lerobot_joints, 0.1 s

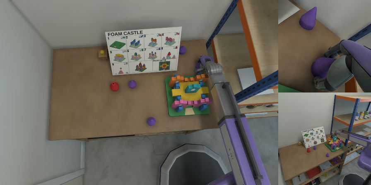R joints 21 77 157 -8 -41 13, 736 -260 838, 0 0 -100, 87 -49 0, 47, tips 15 16 122, 24 78 123, 6 78 123, -9 31 79, -19 32 71. Torso joints 680. Base. Camera 438 316 2004, 25 -12 -96, -43 -90 0
{"j1.pos": 20.6, "j2.pos": 77.2, "j3.pos": 156.7, "j4.pos": -8.2, "j5.pos": -40.9, "j6.pos": 13.1, "grip.pos": 51, "thumb_x.pos": 15.2, "thumb_y.pos": 15.9, "thumb_z.pos": 122.2, "index_x.pos": 23.9, "index_y.pos": 78.3, "index_z.pos": 123.1, "middle_x.pos": 6.4, "middle_y.pos": 78.5, "middle_z.pos": 123.0, "ring_x.pos": -8.7, "ring_y.pos": 31.5, "ring_z.pos": 78.6, "little_x.pos": -18.6, "little_y.pos": 32.1, "little_z.pos": 70.7, "t1.pos": 679.7, "forward.pos": 0.0, "left.pos": 0.0, "turn_left.pos": 0.0}

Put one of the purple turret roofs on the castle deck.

{"j1.pos": 20.6, "j2.pos": 77.2, "j3.pos": 156.7, "j4.pos": -8.2, "j5.pos": -40.8, "j6.pos": 13.1, "grip.pos": 37, "thumb_x.pos": 15.2, "thumb_y.pos": 18.6, "thumb_z.pos": 121.2, "index_x.pos": 23.3, "index_y.pos": 74.7, "index_z.pos": 123.1, "middle_x.pos": 6.4, "middle_y.pos": 73.5, "middle_z.pos": 122.5, "ring_x.pos": -8.7, "ring_y.pos": 30.4, "ring_z.pos": 75.6, "little_x.pos": -17.1, "little_y.pos": 31.6, "little_z.pos": 68.2, "t1.pos": 679.7, "forward.pos": 0.0, "left.pos": 0.0, "turn_left.pos": 0.0}
